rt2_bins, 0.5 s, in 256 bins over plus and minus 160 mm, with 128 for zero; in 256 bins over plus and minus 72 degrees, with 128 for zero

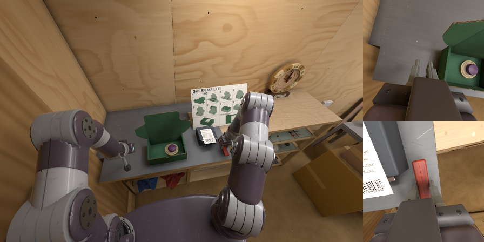R 438 -381 941, 14 -1 -99, -3 -100 0, 31. L 467 197 1047, 55 1 -83, 2 -100 0, 19. Base. Camera 21 -16 1725, 65 -13 -75, -19 -98 0

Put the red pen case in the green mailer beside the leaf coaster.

0 120 141 199 128 128 128 183 128 128 128 128 128 128 203 128 128 128
